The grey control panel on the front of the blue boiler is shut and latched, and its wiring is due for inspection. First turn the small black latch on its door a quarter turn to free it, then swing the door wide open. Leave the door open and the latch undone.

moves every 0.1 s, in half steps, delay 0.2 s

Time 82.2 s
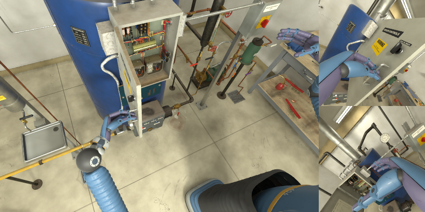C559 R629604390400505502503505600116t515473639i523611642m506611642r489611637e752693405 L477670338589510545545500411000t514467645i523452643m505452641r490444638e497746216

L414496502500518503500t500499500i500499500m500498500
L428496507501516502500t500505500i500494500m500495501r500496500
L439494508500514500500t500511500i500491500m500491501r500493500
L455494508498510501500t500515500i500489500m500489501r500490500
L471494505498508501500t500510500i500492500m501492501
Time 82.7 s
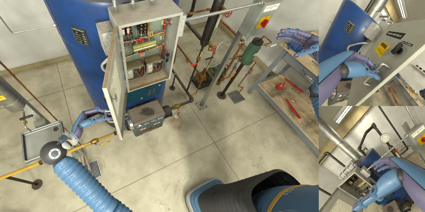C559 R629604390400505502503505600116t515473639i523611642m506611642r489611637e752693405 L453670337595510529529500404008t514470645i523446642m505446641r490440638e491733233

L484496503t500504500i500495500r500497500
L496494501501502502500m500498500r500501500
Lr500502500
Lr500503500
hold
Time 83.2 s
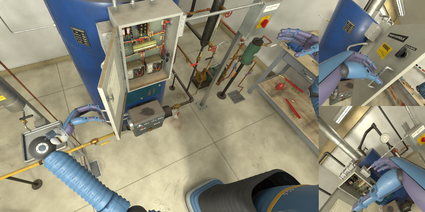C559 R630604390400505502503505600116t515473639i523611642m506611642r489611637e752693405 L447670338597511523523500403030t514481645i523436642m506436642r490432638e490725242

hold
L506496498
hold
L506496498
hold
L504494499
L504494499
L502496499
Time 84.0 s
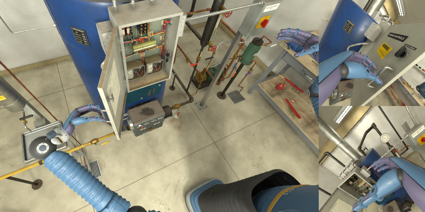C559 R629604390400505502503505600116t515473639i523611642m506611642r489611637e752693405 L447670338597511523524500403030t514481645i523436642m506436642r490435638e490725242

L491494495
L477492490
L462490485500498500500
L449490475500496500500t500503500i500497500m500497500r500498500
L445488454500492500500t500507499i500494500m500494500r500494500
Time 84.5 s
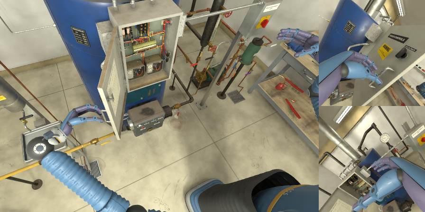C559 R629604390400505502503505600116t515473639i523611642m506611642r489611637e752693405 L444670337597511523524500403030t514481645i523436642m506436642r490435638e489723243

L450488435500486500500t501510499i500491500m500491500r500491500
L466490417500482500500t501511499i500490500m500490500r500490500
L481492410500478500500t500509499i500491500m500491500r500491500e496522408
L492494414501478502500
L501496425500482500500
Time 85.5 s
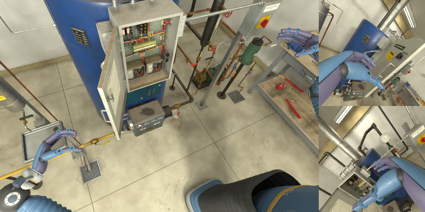C559 R630604390400505502503504600116t515473639i523611642m506611642r489611637e752694404 L429668308587511547548500412061t515496643i523421642m506421642r490420638e488725214

hold
hold
L505494496
hold
hold
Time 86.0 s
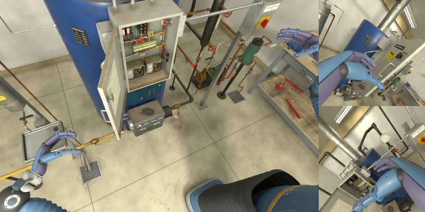C559 R629604390400505502502505600116t515473639i523611642m506611642r489611637e752693405 L429668307587511548548500412061t515496643i523421642m506421642r490420638e489725213

hold
hold
hold
hold
L504496499
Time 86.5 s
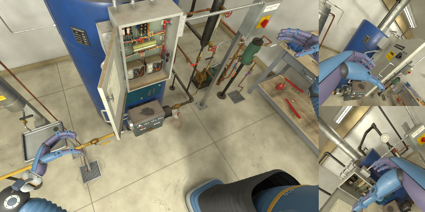C559 R630604390400505502503505600116t515473639i523611642m506611642r489611637e752693404 L429668306587511547548500412061t515496643i523421642m506421642r490420638e489725213

hold
hold
hold
hold
hold
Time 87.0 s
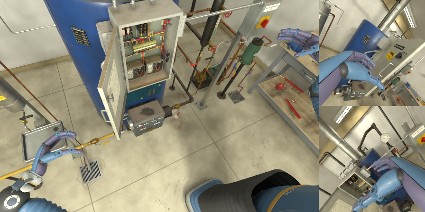C559 R630604390400505502503505600116t515473639i523611642m506611642r489611637e752693404 L429668307587511547548500412061t515496643i523421642m506421642r490420638e489725213

done
